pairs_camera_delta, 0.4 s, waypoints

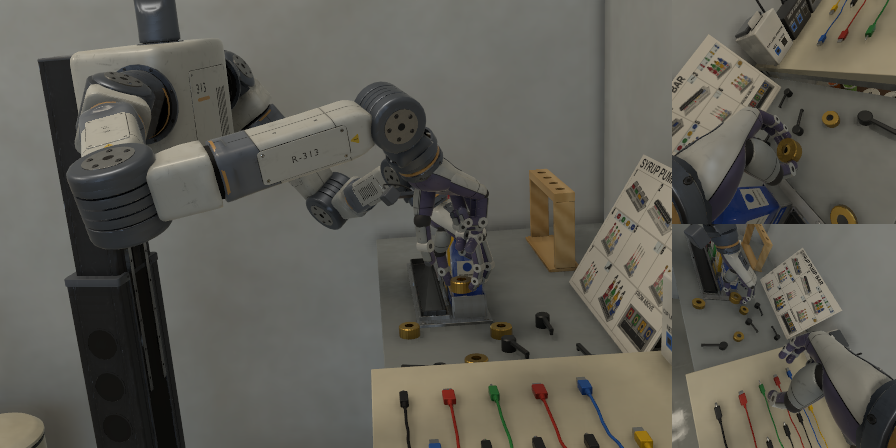R 151 33 1046, 9 96 26, 77 -23 59, 53, tips 15 13 124, 24 81 126, 7 81 125, -10 40 66, -21 39 59. L 222 99 1366, 8 96 26, -85 -7 53, 32, tips 15 -22 124, 24 -69 125, 6 -68 126, -10 -42 56, -22 -42 51. Base. Camera 587, -9 -96 -26

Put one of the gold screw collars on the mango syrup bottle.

R: position x=+0 y=+0 z=+0 thumb thumb_x=+0 thumb_y=+0 thumb_z=+0 index index_x=+0 index_y=+0 index_z=-1 middle middle_x=+0 middle_y=+0 middle_z=+0 ring ring_x=+0 ring_y=+0 ring_z=-1 little little_x=+0 little_y=+0 little_z=+0 | L: position x=-6 y=-100 z=-9 rotation rx=+0.2 ry=+0.0 rz=+0.2 grip=-15 thumb thumb_x=+1 thumb_y=-14 thumb_z=-2 index index_x=-1 index_y=+8 index_z=-2 middle middle_x=+0 middle_y=+6 middle_z=-2 ring ring_x=+0 ring_y=-1 ring_z=+0 little little_x=+0 little_y=+0 little_z=+0
